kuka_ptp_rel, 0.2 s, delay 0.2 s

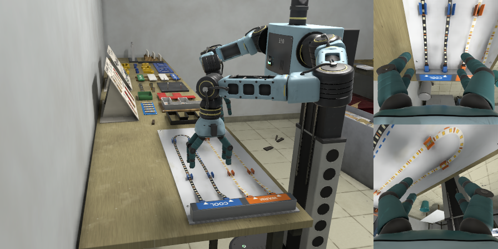R joints 60 44 -77 127 -99 90 26, 302 -82 114, -21 15 -97, -59 -81 0, 85, tips 18 -51 131, 19 50 132, -19 50 132, -19 -50 132. L joints 70 65 -78 102 80 -86 37, 467 320 116, 0 1 -100, -100 -1 0, 93, tips 19 55 131, 19 -54 132, -19 -54 131, -19 55 132. Torso joints 776. Base. Camera 714 1181 542, -19 -92 -33, -98 20 1

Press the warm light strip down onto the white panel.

R: PTP_REL {A1 -1.38, A2 0.67, A3 -0.87, A4 1.43, A5 -3.59, A6 -0.46, A7 8.51}
R: GRIP(69.5)
R: SET_thumb({thumb_x 0.0, thumb_y 2.7, thumb_z 0.3})
R: SET_index({index_x 0.0, index_y -8.9, index_z 0.1})
R: SET_middle({middle_x 0.0, middle_y -8.3, middle_z 0.0})
R: SET_ring({ring_x 0.0, ring_y 8.3, ring_z 0.0})
L: GRIP(93.2)
